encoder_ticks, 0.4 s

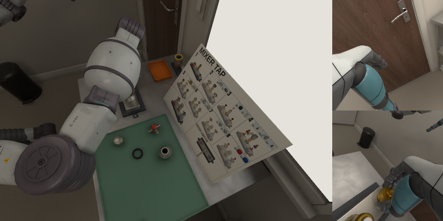R joints 129 34 -85 89 123 -76 -59, 730 -7 82, 1 0 -100, -39 92 0, 30, tips 22 32 153, 35 83 154, 9 83 154. L joints 91 67 -19 108 69 -97 24, 705 475 205, 0 0 -100, -100 0 0, 119, tips 22 14 152, 30 -130 154, 6 -130 154. Torso joints 276. Base. Camera 691 -611 618, 23 47 -85, 91 -41 2
3515,2433,1079,3065,3450,1185,1372,30,22,32,153,35,83,154,9,83,154,3082,2805,1835,3277,2831,943,2323,119,22,14,152,30,-130,154,6,-130,154,276,0,0,2048

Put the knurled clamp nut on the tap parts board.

3517,2433,1079,3064,3453,1183,1373,15,22,53,147,33,73,152,8,74,151,3079,2806,1835,3278,2831,945,2323,119,22,14,152,30,-130,154,6,-130,154,278,0,0,2048
